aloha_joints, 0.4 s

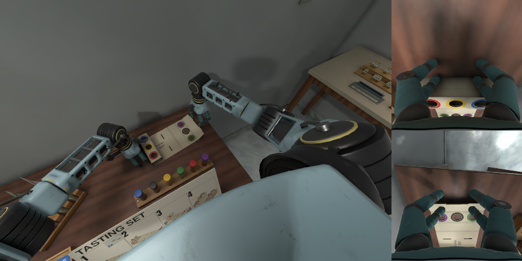R joints 31 33 -33 73 43 -88 -166, 512 -310 830, 0 0 -100, -100 -4 0, 45, tips 19 -31 131, 19 31 131, -19 31 131, -19 -31 131. L joints 53 10 -79 59 -119 69 51, 499 17 798, 1 -14 -99, 100 4 0, 69, tips 19 42 131, 19 -43 131, -19 -42 131, -19 42 131. Torso joints 786. Base. Camera 113 -38 1472, 45 -29 -84, -54 -84 0
[0.918, 0.167, -1.373, 1.029, -2.082, 1.198, 0.891, 0.61, 0.019, 0.042, 0.131, 0.019, -0.043, 0.131, -0.019, -0.042, 0.131, -0.019, 0.042, 0.131, 0.541, 0.582, -0.569, 1.277, 0.743, -1.536, -2.904, 0.40, 0.019, -0.031, 0.131, 0.019, 0.031, 0.131, -0.019, 0.031, 0.131, -0.019, -0.031, 0.131, 0.786, 0.000, 0.000, 0.000]

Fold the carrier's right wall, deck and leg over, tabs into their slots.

[0.918, 0.168, -1.373, 1.032, -2.083, 1.197, 0.893, 0.61, 0.019, 0.042, 0.131, 0.019, -0.042, 0.131, -0.019, -0.042, 0.131, -0.019, 0.042, 0.131, 0.537, 0.564, -0.582, 1.190, 0.735, -1.461, -2.942, 0.40, 0.019, -0.030, 0.131, 0.019, 0.031, 0.131, -0.019, 0.031, 0.132, -0.019, -0.030, 0.131, 0.786, 0.000, 0.000, 0.000]
